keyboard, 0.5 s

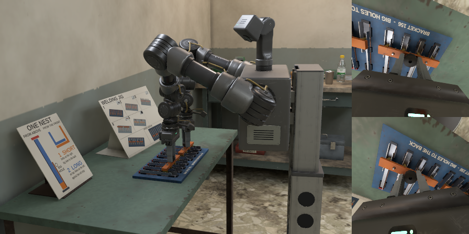R 29 588 1836, 0 100 0, 31 0 -95, 32. L -37 589 1649, 0 100 0, -27 0 -96, 33. Base. Camera 655, -1 24 97, 100 3 0

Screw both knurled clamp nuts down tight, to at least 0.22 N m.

R> q30 z15 L> r1 q29 z15
